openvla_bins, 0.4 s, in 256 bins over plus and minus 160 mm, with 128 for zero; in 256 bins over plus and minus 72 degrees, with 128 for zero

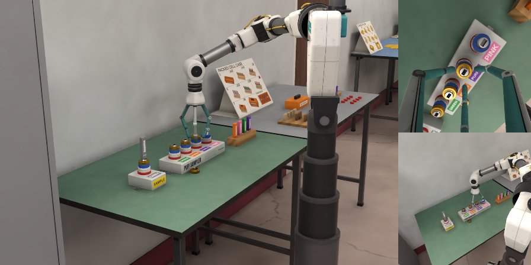R -14 18 2358, 2 96 29, 85 14 -50, 56, tips 0 -34 200, 30 17 199, -29 17 200. Base. Camera 795, -2 -96 -29

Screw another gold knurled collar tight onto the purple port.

128 128 131 126 51 105 81 128 128 128 128 128 128 128 128 128 128 127 128
